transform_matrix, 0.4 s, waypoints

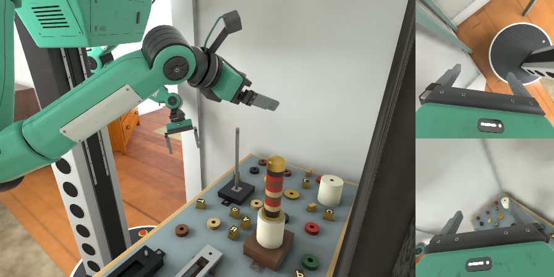R 512 -106 1133, 55 73 -40, 67 -67 -31, 110. L 166 264 777, 29 -28 -92, -88 -46 -14, 110. Base. Camera 587 -628 1254, -30 86 -40, 95 32 -3
right matrix: 0.496 0.675 0.547 0.512 0.103 -0.671 0.735 -0.106 0.862 -0.308 -0.402 1.133; gripper: 0.110
left matrix: 0.382 -0.878 0.288 0.166 -0.843 -0.459 -0.281 0.264 0.380 -0.135 -0.915 0.777; gripper: 0.110
base: 0.000 0.000 0.000

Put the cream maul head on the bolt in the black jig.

right matrix: 0.494 0.675 0.548 0.511 0.102 -0.671 0.735 -0.106 0.863 -0.307 -0.401 1.134
left matrix: 0.382 -0.878 0.289 0.165 -0.843 -0.459 -0.281 0.264 0.379 -0.136 -0.915 0.777
base: -0.013 0.003 0.181
